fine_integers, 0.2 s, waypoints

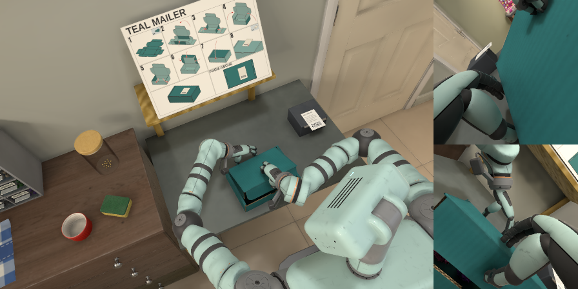R 456 30 879, 25 2 -97, 97 7 25, 47, tips 12 7 104, 18 65 105, 4 68 105. L 590 54 807, -6 -19 -98, -13 98 -18, 60, tips 12 -3 105, 17 -75 105, 3 -76 105. Base. Camera 21 262 1876, 54 -10 -84, -35 -93 -12
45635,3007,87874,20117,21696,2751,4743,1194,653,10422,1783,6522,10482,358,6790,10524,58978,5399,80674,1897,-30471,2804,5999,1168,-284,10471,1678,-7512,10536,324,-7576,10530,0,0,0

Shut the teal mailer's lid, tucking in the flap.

45357,2980,86637,19751,21298,3501,3147,1294,1553,10422,1791,6508,10506,359,6652,10485,58914,5337,80679,1888,-30458,2832,6074,1311,-269,10478,1878,-7612,10536,325,-7637,10505,12,-14,-1
